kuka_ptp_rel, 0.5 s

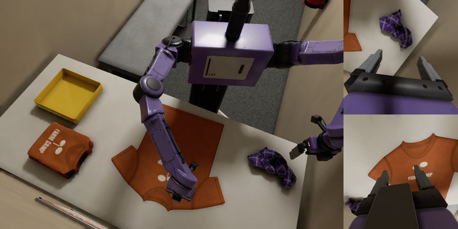R joints 106 20 60 55 -34 -96 78, 647 -187 142, 0 0 -100, -34 -94 0, 70. L joints 149 41 35 96 -21 -96 59, 509 278 268, 0 0 -100, 0 100 0, 94. Torso joints 695. Base. Camera 826 -230 1093, -49 0 -87, -5 100 2

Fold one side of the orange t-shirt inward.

R: PTP_REL {A1 -0.62, A2 -0.32, A3 -0.22, A4 -0.33, A5 -0.36, A6 0.77, A7 -0.37}
L: PTP_REL {A1 -1.89, A2 2.44, A3 4.82, A4 6.24, A5 -3.57, A6 0.53, A7 5.84}
L: GRIP(70.0)
